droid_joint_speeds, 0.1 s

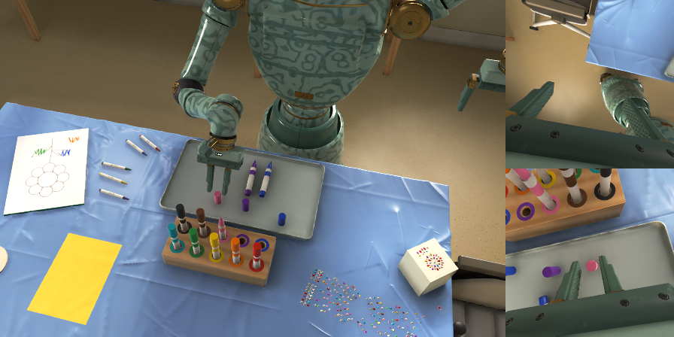R joints 44 21 -33 112 63 -127 84, 566 -165 65, 50 0 -87, -1 -100 0, 30. L joints 26 135 -13 116 159 -91 37, 362 440 304, 0 0 -100, 0 -100 0, 110. Torso joints 228. Base. Camera 1195 73 1046, -58 -13 -80, -23 97 1

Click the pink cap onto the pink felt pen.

[-0.13, 0.08, -0.11, -0.12, -0.35, 0.48, -0.24, 0.72, 0.00, 0.01, 0.01, 0.00, 0.00, 0.00, 0.00, 0.00, 0.000, 0.000, 0.000, 0.00]
